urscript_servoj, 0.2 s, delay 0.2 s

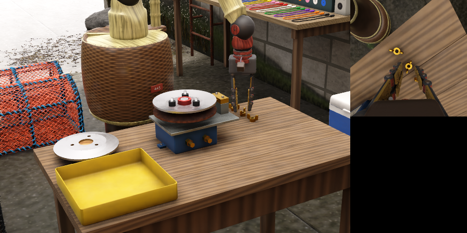R joints -5 29 37 81 1 33 -127, 628 50 42, 0 1 -100, 75 66 1, 35. Torso joints 263. Base. Camera 1846 -1271 727, -71 59 -37, 65 76 -4
servoj([-0.0798, 0.5035, 0.6388, 1.4128, 0.0102, 0.5750, -2.2171])
rq_move(188)
set_torso([0.263])
set_base([0.000, 0.000, 0.0000])

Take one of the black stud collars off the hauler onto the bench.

servoj([-0.0696, 0.3537, 0.5763, 1.4741, 0.0065, 0.7261, -2.1421])
set_base([0.000, 0.000, 0.0001])
